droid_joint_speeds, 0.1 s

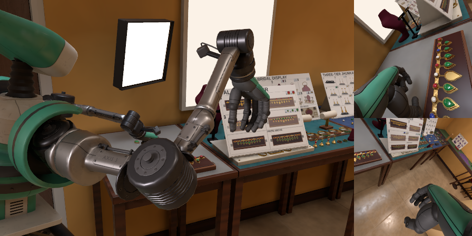R joints 126 85 -78 100 -88 102 -166, 419 -442 338, -19 0 -98, 98 0 -19, 36, tips 15 21 124, 21 72 125, 4 72 125, -12 73 122, -27 75 109. L joints 83 30 -87 105 35 -90 93, 543 50 43, 7 2 -100, -95 -30 -7, 20, tips 17 -23 107, 17 -72 108, 7 -44 74, -10 -40 66, -21 -39 59. Torso joints 221. Base. Camera -219 -862 600, 67 67 -31, 71 -70 2

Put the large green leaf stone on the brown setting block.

[0.02, -0.02, 0.01, -0.02, 0.00, 0.02, 0.00, 0.62, 0.000, 0.000, 0.000, 0.000, 0.000, 0.000, 0.000, 0.000, 0.000, 0.000, 0.000, 0.000, 0.000, 0.000, 0.000, -0.02, 0.43, 0.00, -0.23, 0.00, 0.25, -0.02, 0.79, 0.000, 0.000, 0.000, 0.000, 0.000, 0.000, 0.000, 0.000, 0.000, 0.000, 0.000, 0.000, 0.000, 0.000, 0.000, -0.007, 0.000, 0.000, 0.00]
